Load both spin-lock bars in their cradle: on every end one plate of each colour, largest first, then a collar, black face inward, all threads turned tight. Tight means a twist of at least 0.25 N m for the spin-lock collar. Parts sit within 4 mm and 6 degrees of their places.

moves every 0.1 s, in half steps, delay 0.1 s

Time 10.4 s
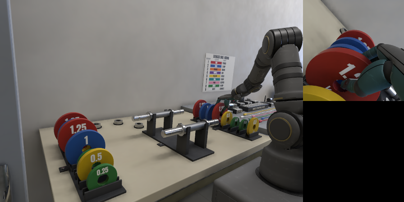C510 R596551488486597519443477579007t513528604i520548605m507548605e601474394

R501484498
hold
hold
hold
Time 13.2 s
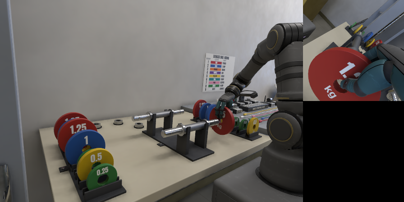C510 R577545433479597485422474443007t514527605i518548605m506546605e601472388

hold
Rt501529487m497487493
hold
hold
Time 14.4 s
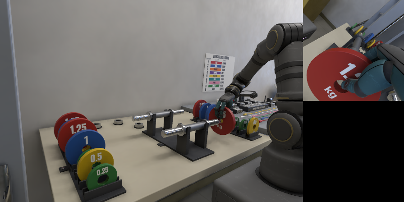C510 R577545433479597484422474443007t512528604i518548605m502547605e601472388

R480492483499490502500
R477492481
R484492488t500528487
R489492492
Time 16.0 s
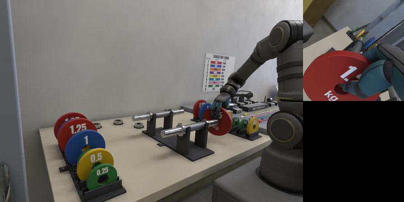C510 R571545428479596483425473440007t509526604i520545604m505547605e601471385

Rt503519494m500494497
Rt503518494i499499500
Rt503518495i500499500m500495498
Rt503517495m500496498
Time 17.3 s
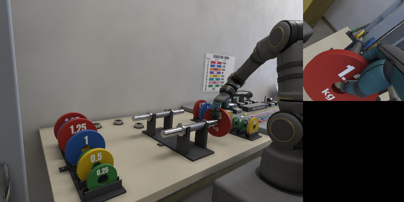C510 R570545428479596483425473440010t512524605i520548605m505547605e601471385

hold
Rt500512497
hold
R500494500t501515496
R500482497t501519494i499496499m500495498
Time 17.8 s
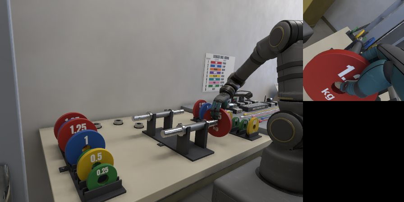C510 R570545428479596483425473440011t512524605i520548605m505547605e601471385

R495472494
R482468487
R468476476t502518494i499494498m499493497
R452490468
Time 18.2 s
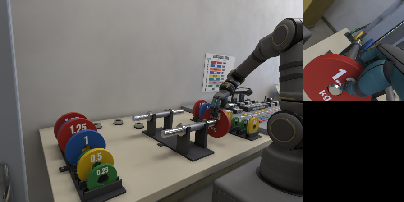C510 R568541426479596483425473440011t512525605i520549606m505549606e602471382

R447496461499500502500
R445498460
R450498464
R464498474
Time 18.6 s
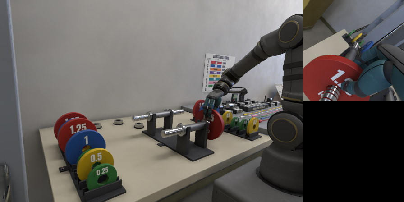C510 R558541418479596483425473440011t512526605i521549606m505549606e603470376

R482502487t501513496i499495498m500494497
Rt500505499i500499500m500499500
Rt500501500i500502501m500502501
Rt500501500i500503501m500503501
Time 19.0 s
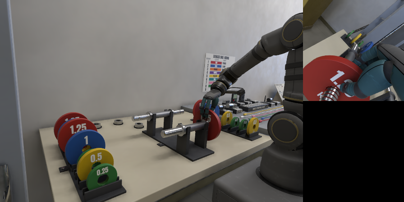C510 R556541417479596483425473440013t512522605i520548605m505547605e603470375

R496502499t500501499i500504500m500504500
Rt500502499i500504500m500504500
Rt501500499i500508500m500508500
Ri500506500m500507500
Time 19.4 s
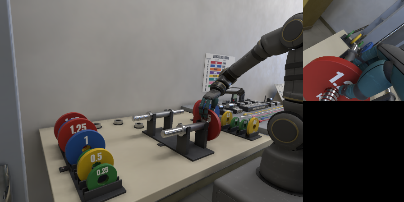C510 R556541417479596483425473440022t512518605i520553606m505552606e603470375

hold
Rt501502499m501502499
Rt501503499
Rt501504499
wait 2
R500472500t500504500
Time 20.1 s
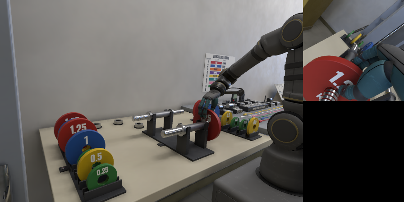C510 R556541417479596483425472440026t513518604i520557606m506557605e603470375

R501446506500502500500t500502500i500498499
R507436535500516500500t500505499i499496499m500498500
R514448569500532497500t501509498i499494499m500496499
R524472609498550496500t501513497i499494498m500494498
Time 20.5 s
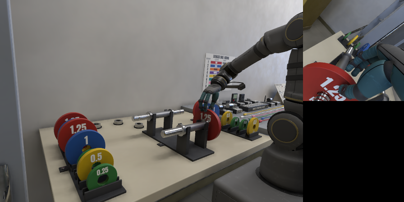C510 R556534418478596484423473442024t513520604i520556605m506557605e604470373

R530492636498562496500t500508498i500497499
R533504645501568496500t499496502i501504501m500502501
R532508647501570496500
R533506645501572496500
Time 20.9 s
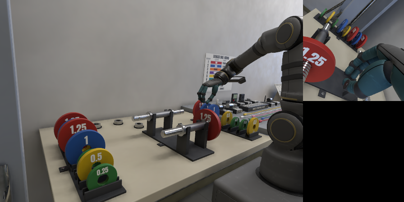C510 R561530440476597490408474472010t513529602i520551604m506552603e602471381

R532506647501572496500
R532506650501574496500t500499500
R531506651502574494500
R533508652504574495500
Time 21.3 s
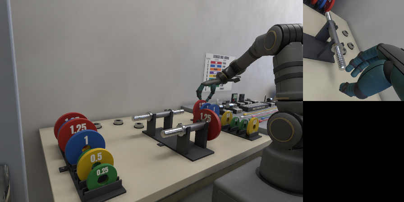C510 R566531467477597500404477515020t512523605i520556605m506556605e600473391

R533508652504574495500
R533512652504574495500
R531512648501572496500
R524512626502562497500
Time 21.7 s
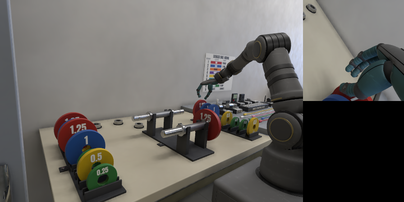C510 R573533495483598510419480556021t513523605i520556605m506556605e597478402

R519510600502548497500
R511506560504530498500
hold
hold
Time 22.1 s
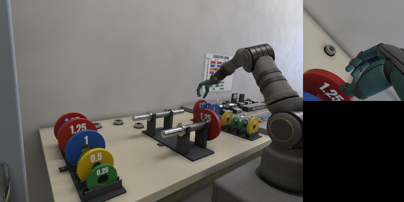C510 R577535515489598514441482579021t513522605i520556605m506556605e593486411

hold
R500520500
R502542501
R502560501e493510510
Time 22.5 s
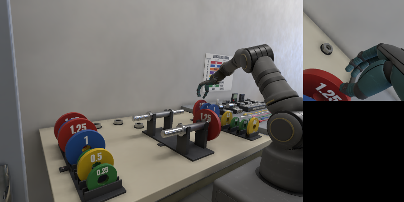C510 R577537515489598515442481579021t513522605i520556605m506556605e593486412

R502566501
R500566500
R500558500
R500538500
